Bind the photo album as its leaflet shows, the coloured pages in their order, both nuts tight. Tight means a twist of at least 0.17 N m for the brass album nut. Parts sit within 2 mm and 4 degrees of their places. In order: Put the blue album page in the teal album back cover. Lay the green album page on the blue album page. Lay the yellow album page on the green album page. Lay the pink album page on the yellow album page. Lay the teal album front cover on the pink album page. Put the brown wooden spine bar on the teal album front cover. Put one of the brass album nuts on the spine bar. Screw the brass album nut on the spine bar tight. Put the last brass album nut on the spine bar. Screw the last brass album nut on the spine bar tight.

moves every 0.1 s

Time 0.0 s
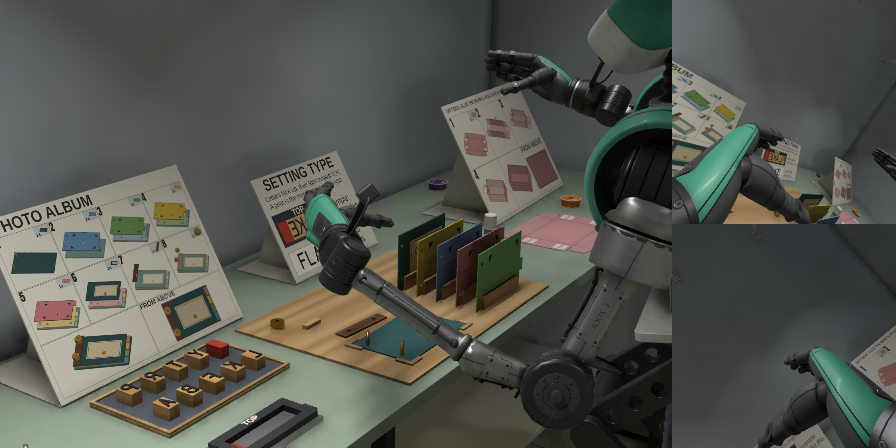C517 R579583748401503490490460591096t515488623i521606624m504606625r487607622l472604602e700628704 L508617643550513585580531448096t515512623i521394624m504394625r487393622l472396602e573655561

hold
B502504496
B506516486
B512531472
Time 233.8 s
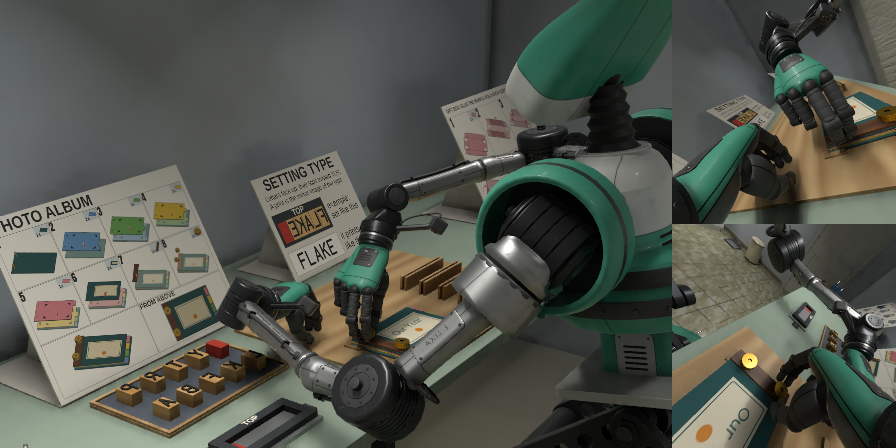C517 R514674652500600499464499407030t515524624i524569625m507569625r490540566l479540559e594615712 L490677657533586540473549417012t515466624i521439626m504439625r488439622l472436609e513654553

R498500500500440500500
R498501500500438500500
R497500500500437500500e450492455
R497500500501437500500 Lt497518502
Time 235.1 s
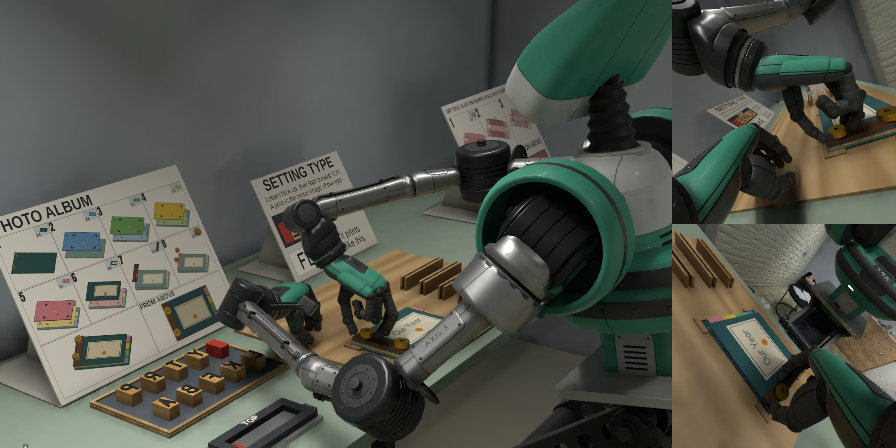C517 R513674651502600500597498474030t515524624i524569625m507569625r490540566l478539560e563613680 L490677657533586540473549417012t515466624i521439626m504439625r488439622l472436609e513654553

R498500501500503500500i500496500m500495500
R499500501500508500500m500495500
R499500501500515500500t500503501i500496501m499500500
R499501501500531500500t500503500i500496500
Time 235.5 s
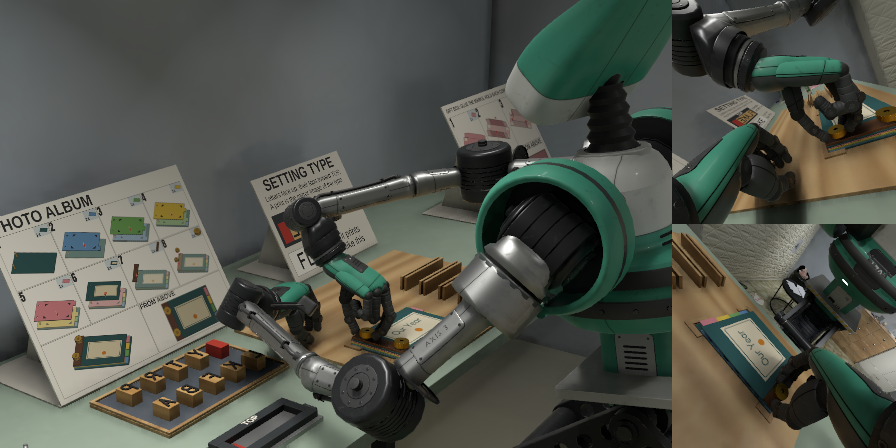C517 R513673651502600500593498464022t515528624i524565625m506566626r490540566l478539560e564614682 L490677657533586540473549417012t515466624i521439626m504439625r488439622l472436609e513654553

R500501502500546500500t500499500i500501500m500498499
R500501502500555500500t500504499i499498499m500495499r500501499l501500499e532509543
R500500502500557500500t501511496i499495498m500492497r500500497l501500497
R500500501499558500500t502519494i499491497m500489496r500500497e543504544
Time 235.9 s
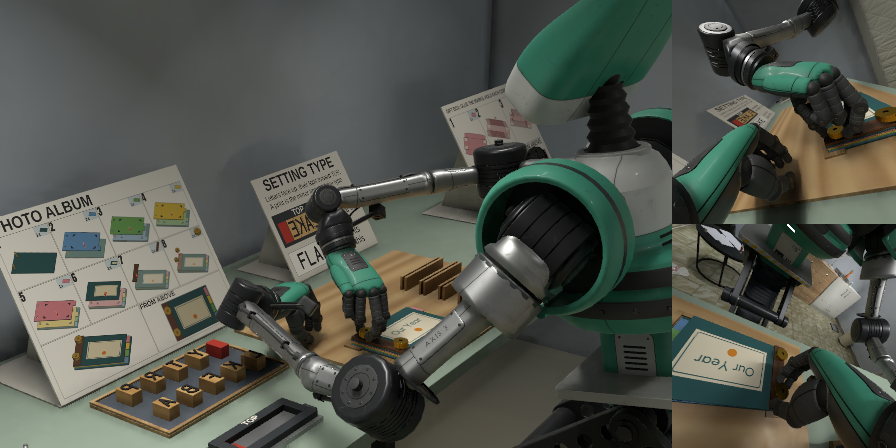C517 R513674652501600500556499417020t515530624i524565625m506565625r490540566l479539559e575617697 L490677657533586540473549417012t515466624i521439626m504439625r488439622l472436609e513654553

R501500501499558501500t502520493i498490497m500488495r500500497l501500497
R501500500499557501500i498490497m499488495r500500497l501501497
R500500500499556501500r500500497e542492529
R500500500499553501500m499488496r500500497l500500498
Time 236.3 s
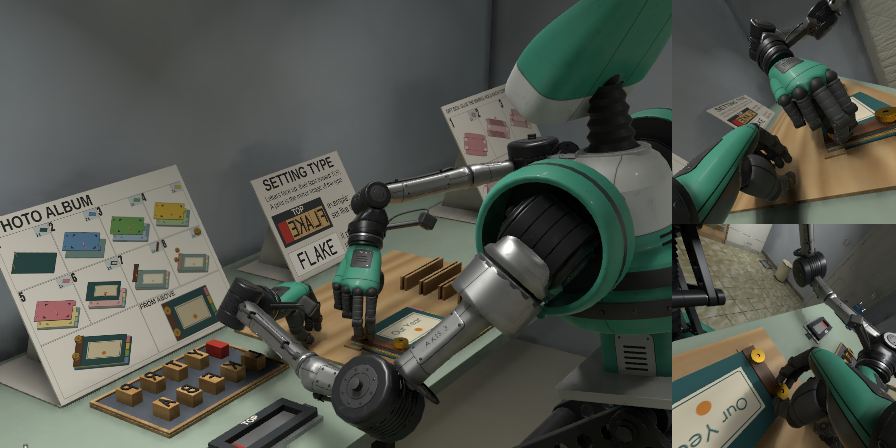C517 R513674652500600499480499402016t515532623i523563625m506564625r490540562l479539555e592616711 L490677657533586540473549417012t515466624i521439626m504439625r488439622l472436609e513654553

R500499500500549501500t502518494m500490496r500501497l500500498
R500500499500546500500e518489510
R500500499499544500500t501517494i499491497m500490496r500501498l500501498
R500500498499543500500t501515495i499492498m500491497r500501498
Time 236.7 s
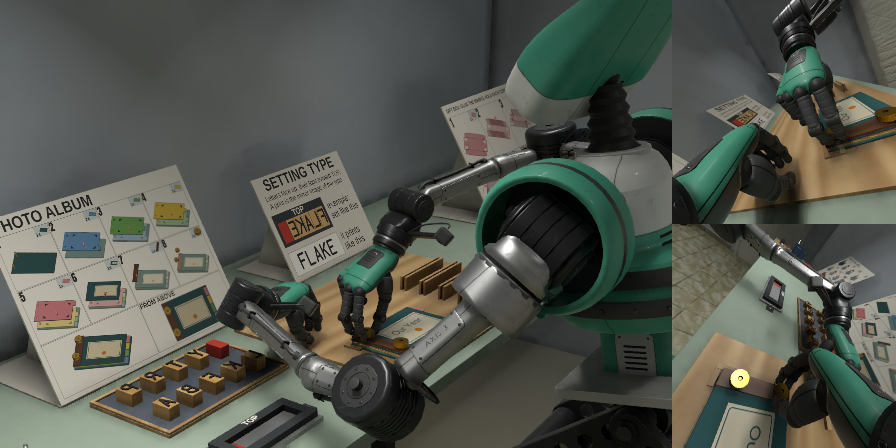C517 R514674651500600499418499443016t515532624i524563625m506564625r490541558l479540553e600612716 L490677657533586540473549417012t515466624i521439626m504439625r488439622l472436609e513654553

R500500498500545500500l500501499
R499500498501549500500i499493498r499501499l500501499
R498500499501553500500t502514496r499501499
R498500499501556500500t502513496i499494498m500491497l500501499e467515479
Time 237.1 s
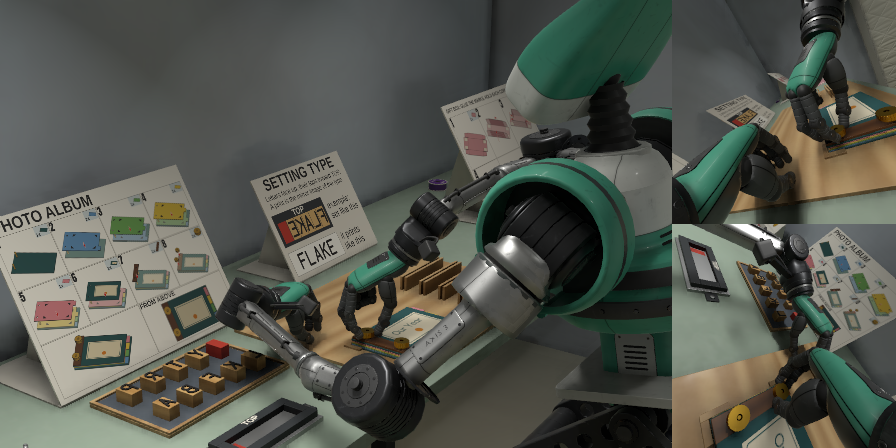C517 R514674651499600500400499506017t515531624i524563625m506564625r490542557l478541551e596616713 L490677657533586540473549417012t515466624i521439626m504439625r488439622l472436609e513654553

R498499499501557500500m500492497r500501499
R498499499501558500500t501513496m500493497e457515466
R498500499501558500500t501512496e458515461
R498500499501558499500i499495499r500501500e458500461
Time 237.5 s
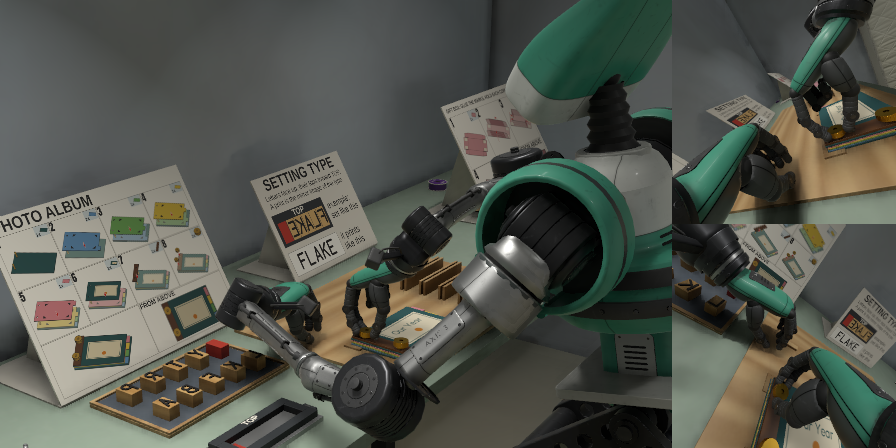C517 R513673651498600500428499569017t515531624i524563625m506564625r490543556l478542551e581623701 L490677657533586540473549417012t515466624i521439626m504439625r488439622l472436609e513654553

R499499499501544499500e468490470
R499499500501522499500
hold
hold
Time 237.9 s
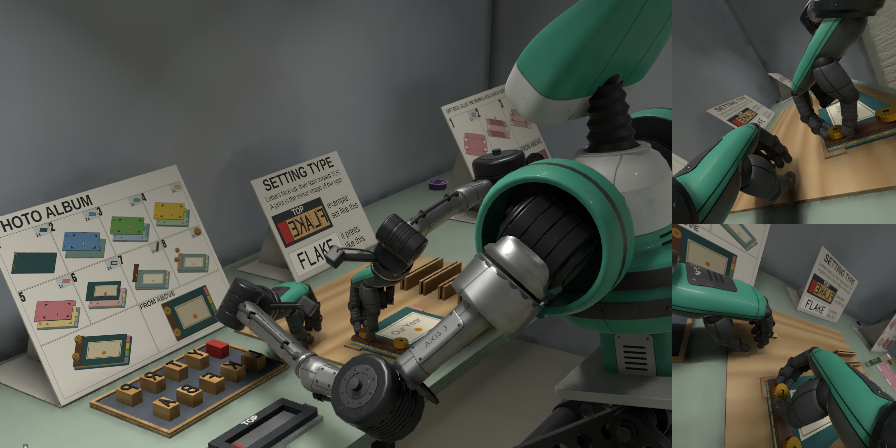C517 R513673650498600501469499595017t514531624i524563625m506564625r490543556l478542551e573620693 L490677657533586540473549417012t515466624i521439626m504439625r488439622l472436609e513654553

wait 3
R500499500
hold
hold
Rt503512497
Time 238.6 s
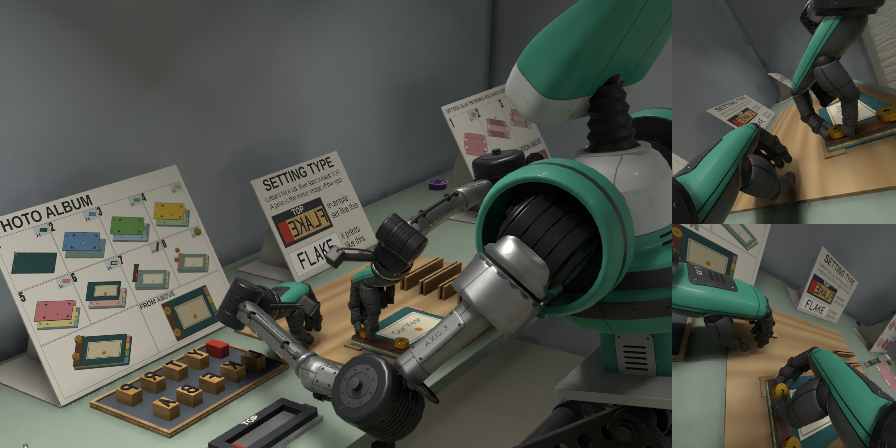C517 R513673650499600501469498595017t514531624i524563625m506564625r490543556l478542551e573620693 L490677657533586540473549417012t515466624i521439626m504439625r488439622l472436609e513654553

hold
hold
Rt501511497
Rt501507498i499497499m500495498
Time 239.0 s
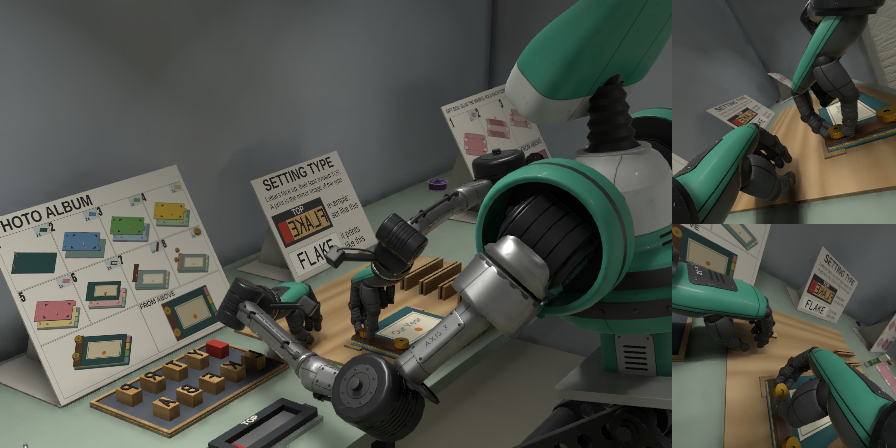C517 R513673650499600501469499595017t516531624i524563625m506564625r490543556l478542551e573620693 L490677657533586540473549417012t515466624i521439626m504439625r488439622l472436609e513654553

R499500500500499499500t500503499i499499499m500498499
R499500500500497499500t501500500i501500500m500501500e499492502
R499499500500490500500t500499500i500501500e501483507 Lt497517503
R500499500500481500500t500499500i500501500m500501500
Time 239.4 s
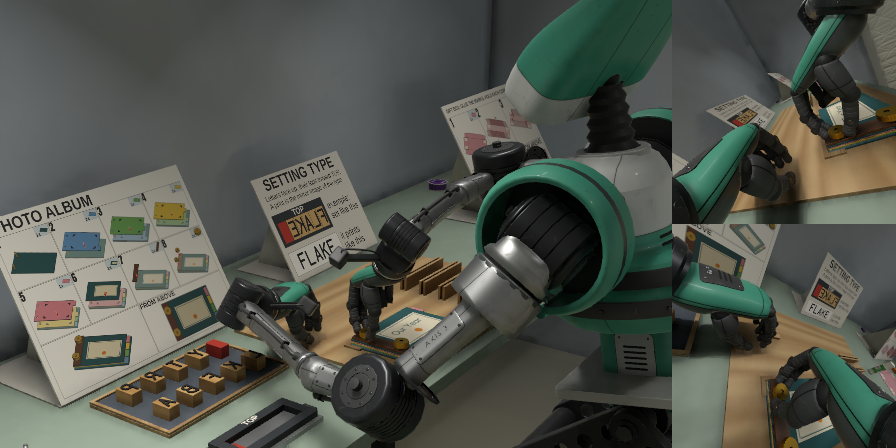C517 R513673650499600501460498592020t516530624i524564625m506566626r490543556l478542551e573617694 L490677657533586540473549417012t515466624i521439626m504439625r488439622l472436609e513654553

R500500501500468500500t500498500i500502500m500502500e516482522
R500501501499453500500t500497500i500503500m500503500
R501501502499444500500t500496500i500503500m500504499 Lt497518502
R501501502500441500500i500503500m500502500r500499502l500499501
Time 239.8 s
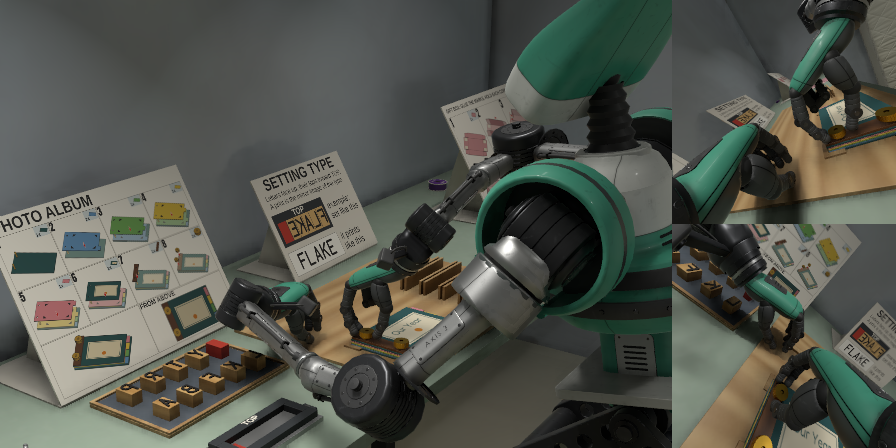C517 R513673650499600501412499548027t516526624i524568625m506570625r490543556l478542551e583611706 L490677657533586540473549417012t515466624i521439626m504439625r488439622l472436609e513654553

R501500502500441500500t500498500r500498506l501498505
R500500502499441500500t500498500i500502500r500499504l500498504e537486522 Lt497518502
R500500502499446500500r500497504l500500504
R499500502499455501500r500498504l500499504
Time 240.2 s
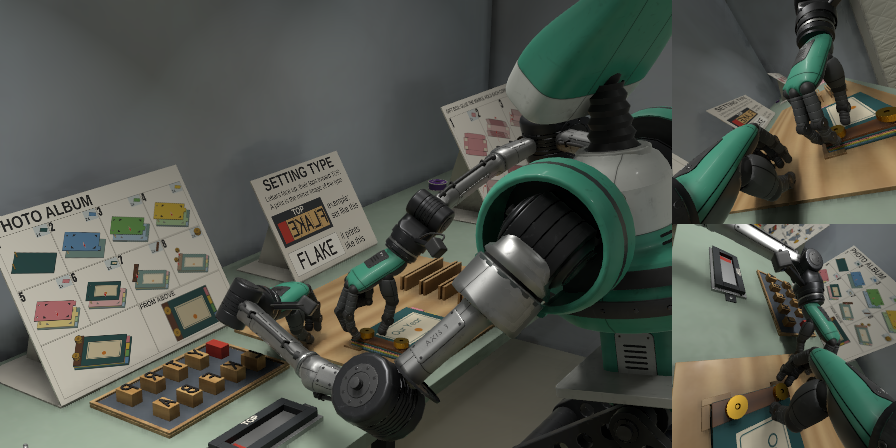C517 R514673651500600501402500480030t515524624i524570625m506570626r490541561l478540555e597605715 L490677657533586540473549417012t515466624i521439626m504439625r488439622l472436609e513654553

R499500502498461500500l501499504
R498500503499463500500
R497500503499463500500r500500502
R497501502499463500500r500501501l500500501e494521497
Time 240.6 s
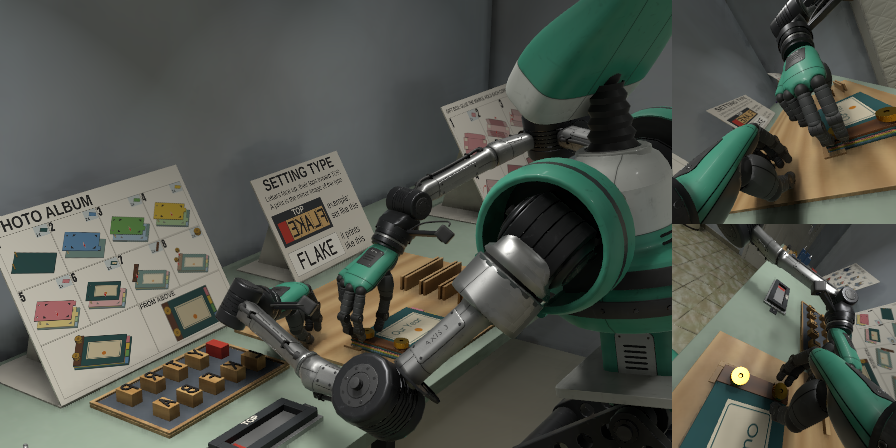C517 R514673651499600500431499428031t515524624i524570625m506570626r490539565l479539559e598603715 L490677657533586540473549417012t515466624i521439626m504439625r488439622l472436609e513654553

R498501502499461500500r500501501e490533493
R499501502500454500500
R499500501499451500500
R499500500499466500500
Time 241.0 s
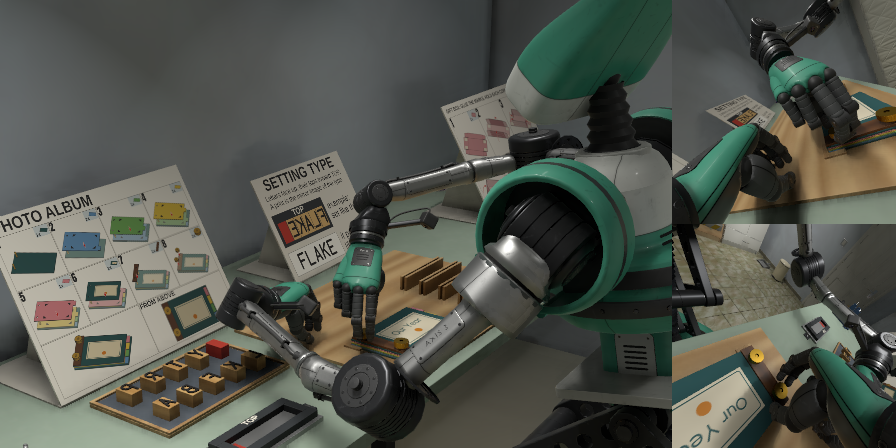C517 R513673652500600498485498401031t515524624i524570625m506570626r490540566l478539560e591615711 L490677657533586540473549417012t515466624i521439626m504439625r488439622l472436609e513654553

R499501500500485500500
hold
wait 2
Lt497518503
R499501500
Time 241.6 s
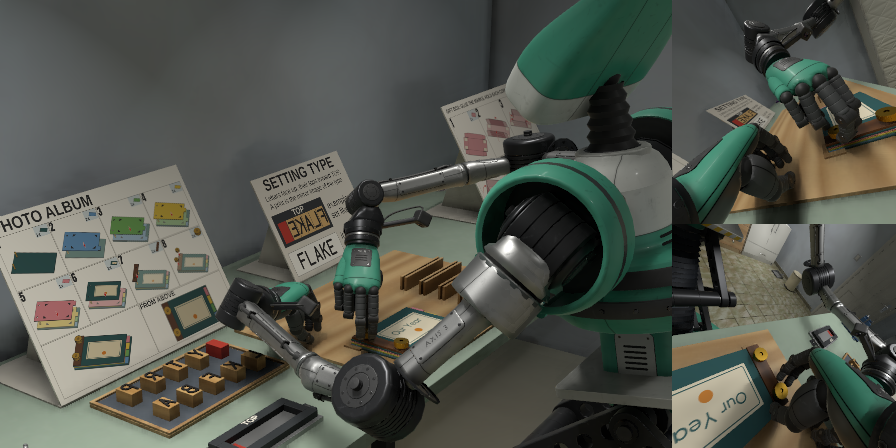C517 R513673652499600499491499400031t515524624i524570625m506570626r490540566l478539560e589616709 L490677657533586540473549417012t515466624i521439626m504439625r488439622l472436609e513654553

hold
R499502501
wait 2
R499500500 Lt497519502
Rt500504500i500495500m500494499
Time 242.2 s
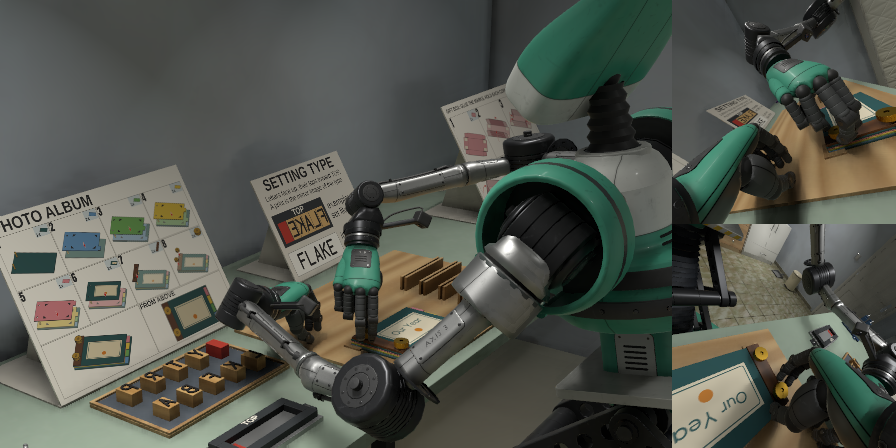C517 R513674652499600499491499400031t515524624i524570625m506570626r490540566l478539560e588616709 L490677657533586540473549417012t515466624i521439626m504439625r488439622l472436609e513654553

Rt500509500
R500500501500501499500t499506501i500495500m500495500
Ri500495500m500501500
R499500501500501500500t500501500i500497500m501500500
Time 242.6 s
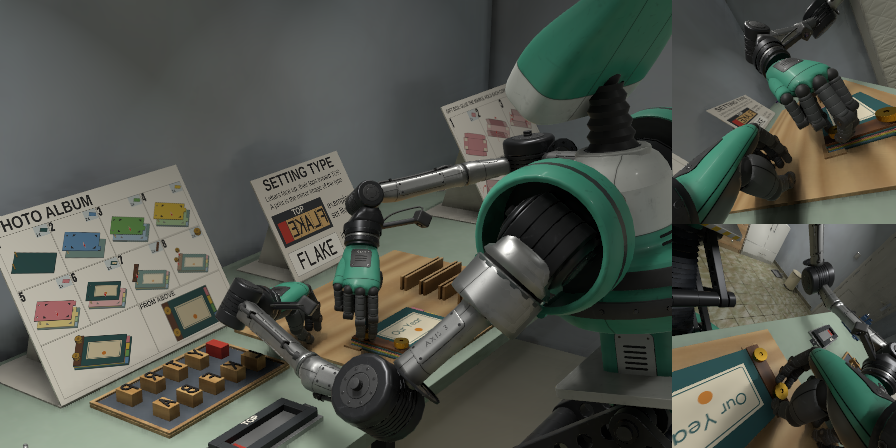C517 R513673652500600499490499400020t515530625i524565626m506566626r490540566l478539560e588616709 L490677657533586540473549417012t515466624i521439626m504439625r488439622l472436609e513654553

R499501501500502500500t501509497i499495499m500495498r500500499l501500499
R499501501500506500500t502518494i498492497m500490497r500500497l501500497 Lt497519502
R500501500500510500500t502516495
R499500500500512500500i498491497m500490497r500500497l501500497
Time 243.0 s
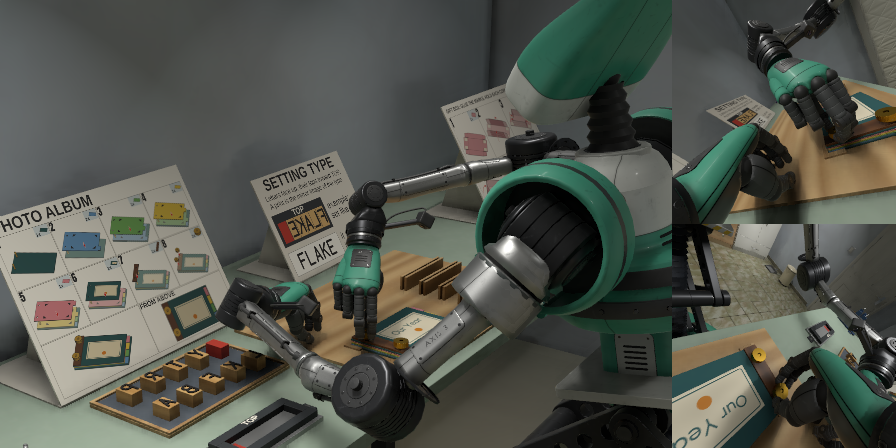C517 R513674652500600499483499401017t515532624i524563625m506564625r490540563l479539557e590615710 L490677657533586540473549417012t515466624i521439626m504439625r488439622l472436609e513654553

R499500501500513500500t502515495m500491497r500500497l501500497
R499500500499513500500e509494506
R500500500499513500500i499492498m499492497r500500497l500500498
R500500500500513500500t502514495l500500498
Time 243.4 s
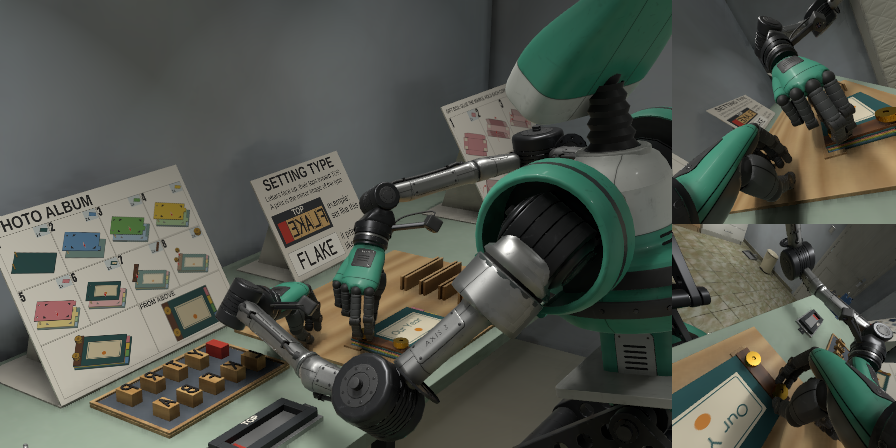C517 R513674651500600498465498406017t515532624i524563625m507564625r490540560l479539554e594614712 L490677657533586540473549417012t515467624i521439626m504439625r488439622l472436609e513654553

R499500500500514500500t502514496i499493498r500501497
R499500500500514500500l500501498
R499500500500513500500
R499500500500513500500m500493497r499501499l500501499
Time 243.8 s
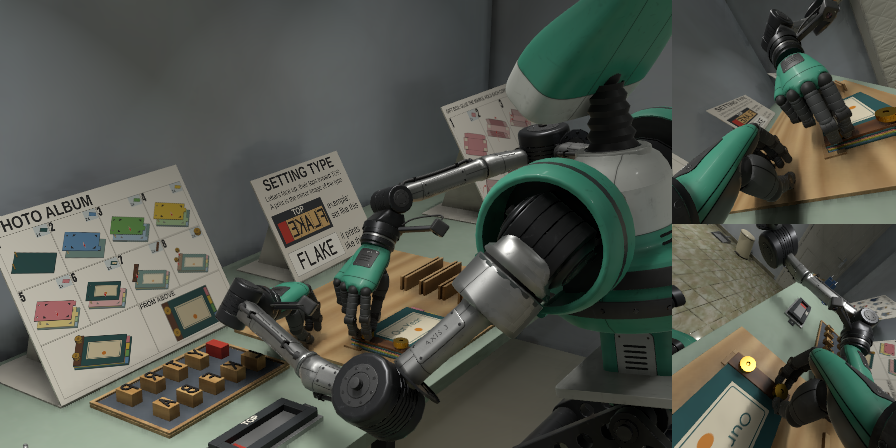C517 R513674651499600499448499415017t514531624i524563625m506564625r490541557l479540552e596612714 L490677657533586540473549417012t515467624i521439626m504439625r488439622l472436609e513654553

R499500500500513500500t502514496l500501499
R499500500500513500500
R500500500500513500500t502513496i499494498r500501499l500501499e504491503
R500500500500514500500 Lt497518502
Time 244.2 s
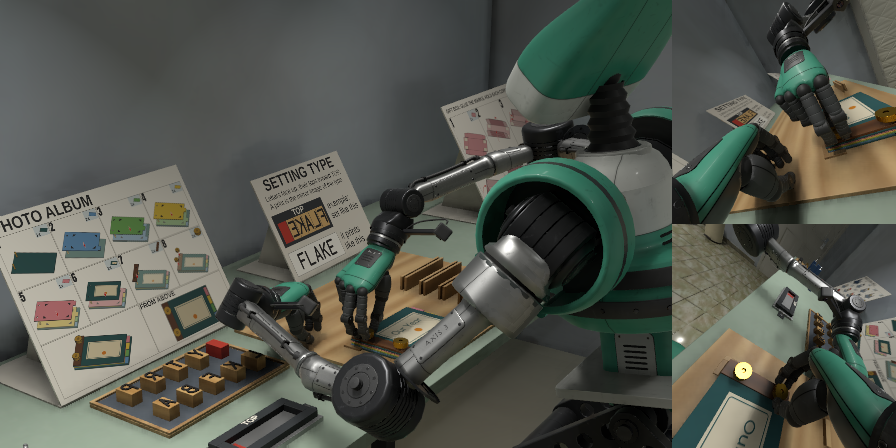C517 R514674651499600499433499426017t514531624i524563625m506564625r490542557l478541551e598609715 L490677657533586540473549417012t515467624i521439626m504439625r488439622l472436609e513654553

R499500500500514500500
R499500500500513500500
R499500500500513500500
R499500500500513500500
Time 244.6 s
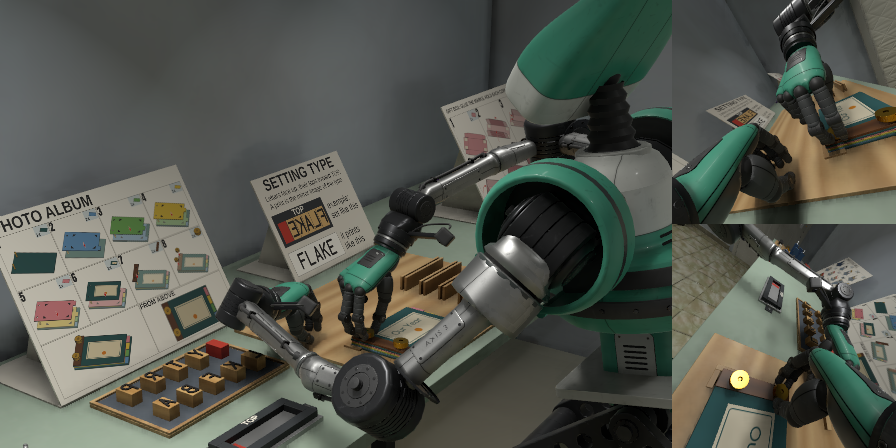C517 R514674651499600499420499439017t513531624i524562625m506564625r490542556l478541551e599607716 L490677657533586540473549417012t515467624i521439626m504439625r488439622l472436609e513654553

R499500500500513500500
R499500500500514500500t504514496r500501500 Lt498518503
R499500500500514500500e499497500
R499500500500514500500
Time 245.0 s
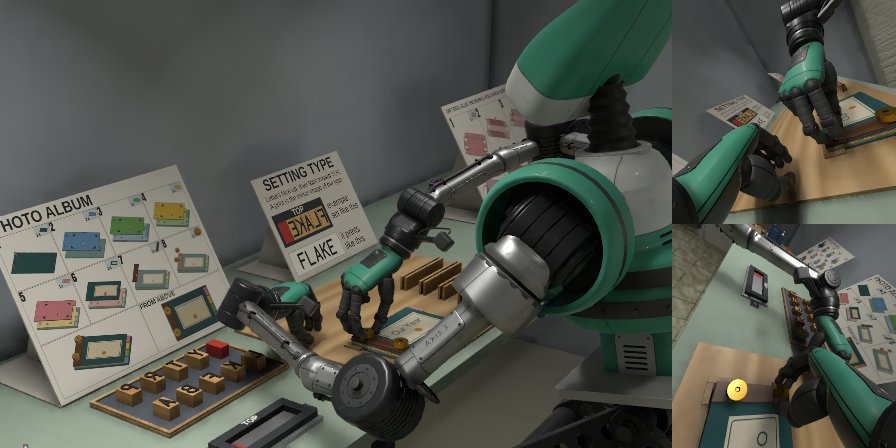C517 R513674651498600499410498456017t513531624i524562625m506564625r490543556l478541551e599607716 L490677657533586540473549417012t515467624i521439626m504439625r488439622l472436609e513654553

R499500500500513500500t505515496m500492497
R499500500500513500500t505517494i498493498m500491496 Lt498517503
R499500500500513500500t505519494i498492498m499490496
R499500500500511500500t506520494
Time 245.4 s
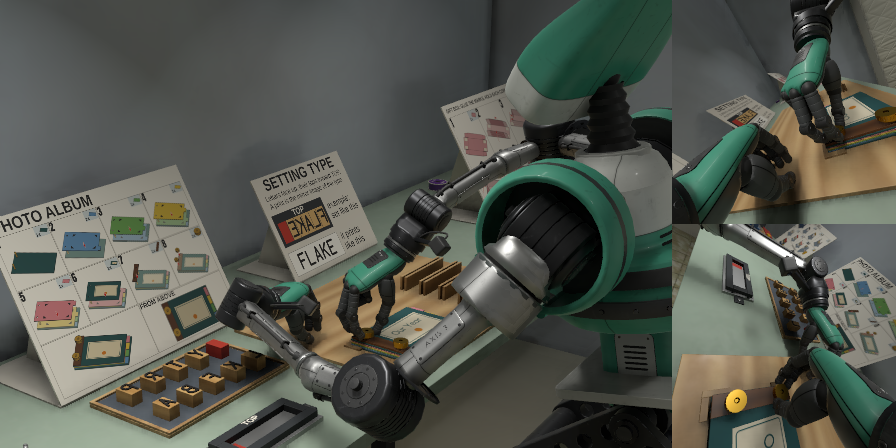C517 R513674651498600500404498473016t513531624i524562625m506564625r490543556l478541551e599608715 L490677657533586540473549417012t515466624i521439626m504439625r488439622l472436609e513654553

hold
Rm500490496
Rt506518494
R499500500
R499500500500502500500t506524491i498490496m500488495 Lt497518502
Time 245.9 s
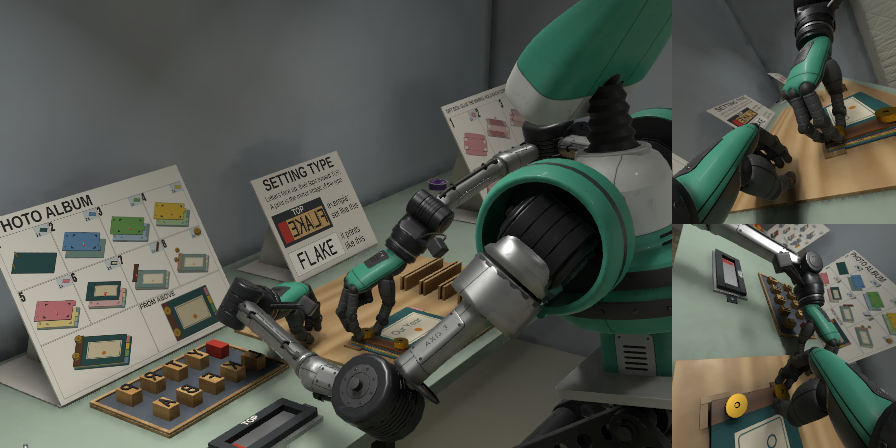C517 R513674651498600500403498478016t513531624i524562625m506564625r490543556l478541551e599608715 L490677657533586540473549417012t515466624i521439626m504439625r488439622l472436609e513654553

R499500500500504500500t507526490i498489496m499487494
R499500500500506499500m499486494
R499500500499507499500t507527489i498489496
R499500500500507500500i497488496
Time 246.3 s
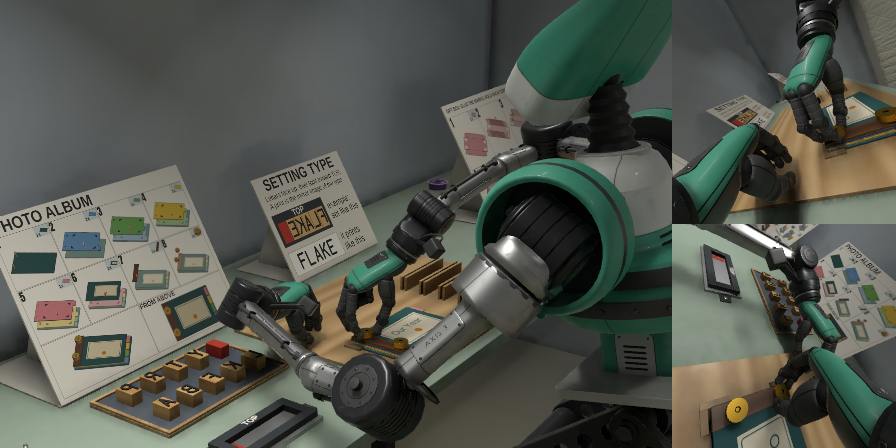C517 R513674651499600499401499486016t513532624i524562625m506564625r490543556l478541551e598609715 L490677657533586540473549417012t515466624i521439626m504439625r488439622l472436609e513654553

R499500500500507500500
R499500500500507500500
R499500500500508500500
R499500500500506500500t508526490i498488496
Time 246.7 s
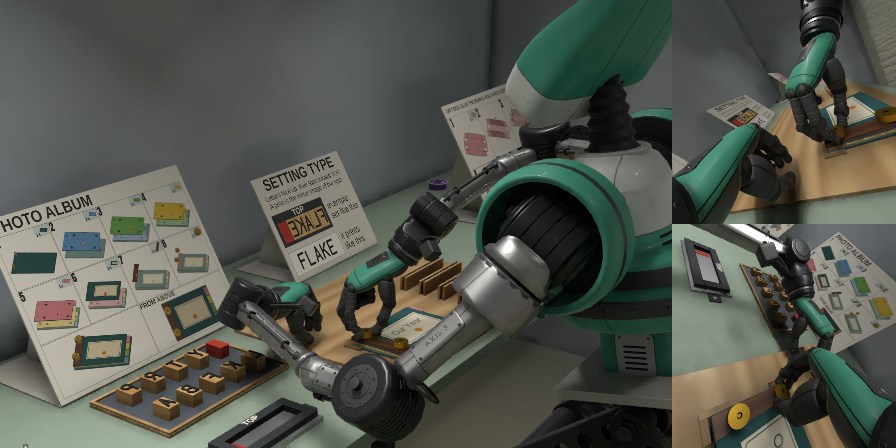C517 R513674651498600500400498495016t513532624i523562625m506564625r490543556l478541551e597610714 L490677657533586540473549417012t515466624i521439626m504439625r488439622l472436609e513654553

hold
hold
Rt508525490i498489496m500487494
hold
hold
R499499500
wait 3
R499500500500503500500
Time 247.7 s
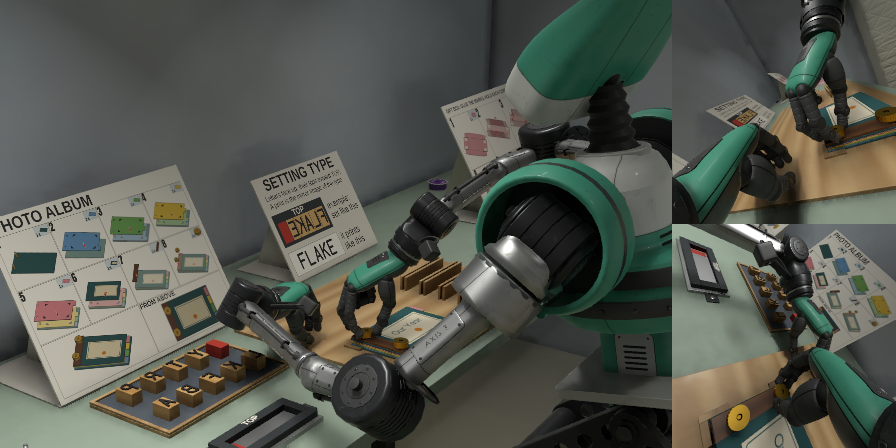C517 R513673651498600500400498496016t513532624i524562625m506564625r490543556l478541551e597611714 L490677657533586540473549417012t515466624i521439626m504439625r488439622l472436609e513654553

R499500500500506500500
R499500499500507500500
R499499499500507500500
R499499500500507500500e495498498
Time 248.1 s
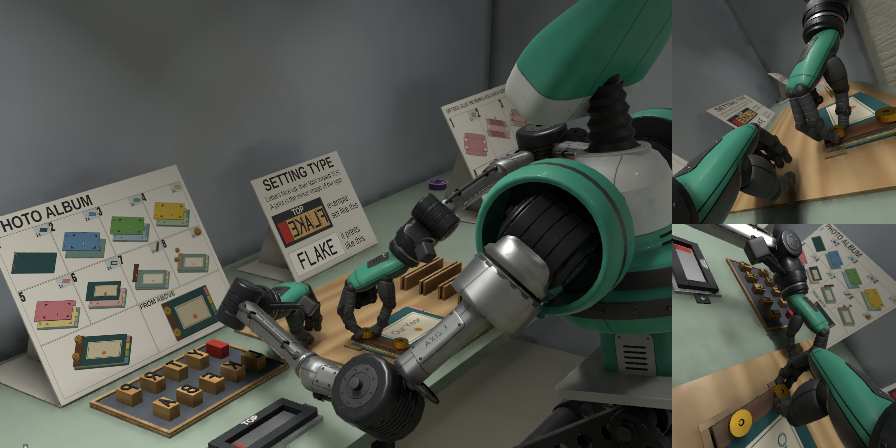C517 R513673651498600500400498505016t513532624i524562625m506564625r490543556l478541551e595611713 L490677657533586540473549417012t515466624i521439626m504439625r488439622l472436609e513654553

R499500500500507500500
hold
Rt502520492i499492497
Rt501524491i499491497m499485494
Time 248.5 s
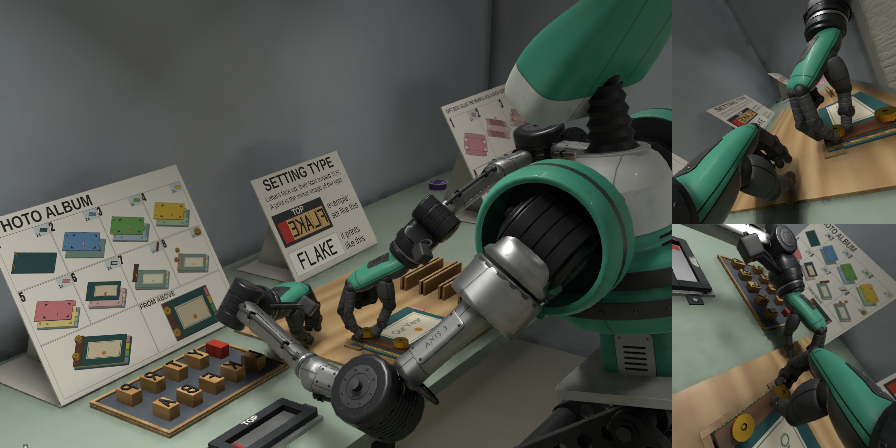C517 R513673650498600500401498510014t519533624i524560625m506564625r490543556l478541551e594611713 L490677657533586540473549417012t515466624i521439626m504439625r488439622l472436609e513655553

Rt501526490i498490497m499484493
hold
Rt500525490
hold
R500500502500501499500
Rt500523491i499491497m500485493
hold
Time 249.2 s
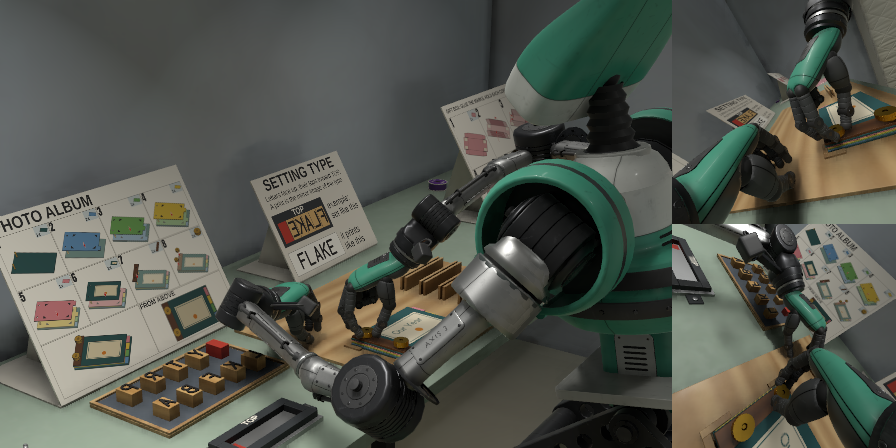C517 R513673650499600500401499510014t518533624i523560625m505564625r490543556l478541551e594611713 L490677657533586540473549417012t515466624i521439626m504439625r488439622l472436609e513655553

Rt499523491
hold
Rt499512496i499496498m501492497
Rt501500500i499500500m500499500
Rt500499500i500501500m500501500
Rt500499500i500501500m499501500 Lt498518503
Rt500499500i500502500m500502500
R499500501t500498500i500502500m500502500
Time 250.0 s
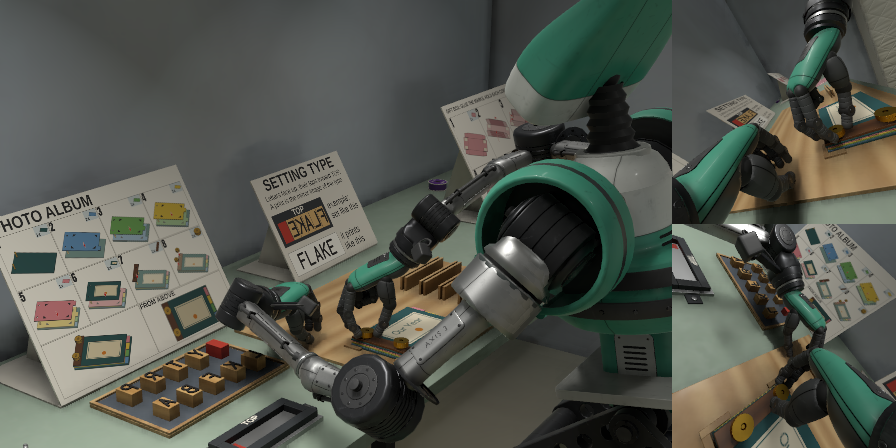C517 R514673651499600500401499511019t518530624i524563625m505567626r490543556l478541551e594611713 L490677657533586540473549417012t515466624i521439626m504439625r488439622l472436609e513655553

Rt499493500i500507500m500505500r500499502l500500502
Rt498494500i500507500m501504500r500498506l500499503
Rt498496500i500505500m501501500r500499505l501498506
Ri500501500r500499503l500499503
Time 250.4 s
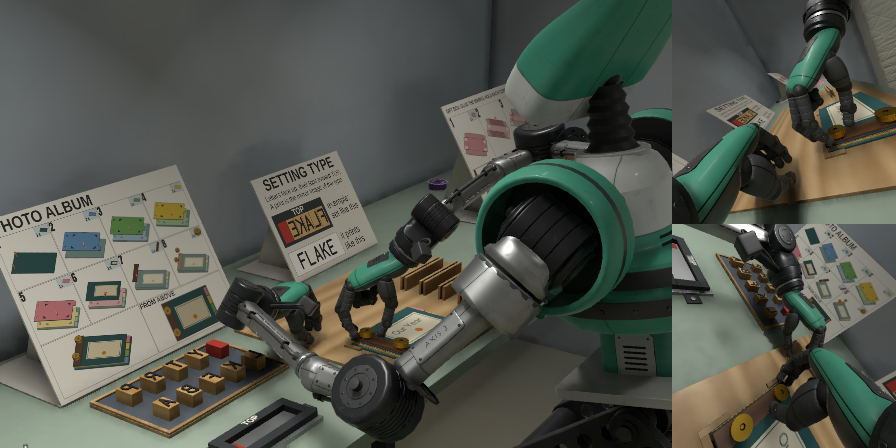C517 R513673651499600500401499511031t517524624i524570625m506571626r490541561l478540554e594611713 L490677657533586540473549417012t515466624i521439626m504439625r488439622l472436609e513655553

Rt499499500r500500502
Rr500500502l500500502
Rr500500502
Rt499500500r500500502
Rr500500502l501500502 Lt497518502
Rt499505500i500495500m500494500r500499502
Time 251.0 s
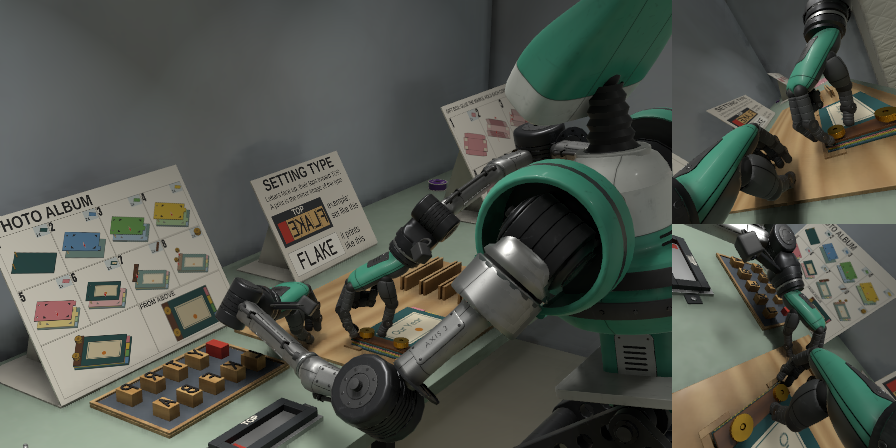C517 R513673651499600500401499511031t515524624i524570625m506569626r490541565l479539558e594611713 L490677657533586540473549417012t515466624i521439626m504439625r488439622l472436609e513655553

Rt500511500i500489500m500489500
Rt500504499i500498500m500498499
Rt501512496i499496498m500495497r500500498l500500499
Rt502521492i498493496m500490494r500500497l500500497
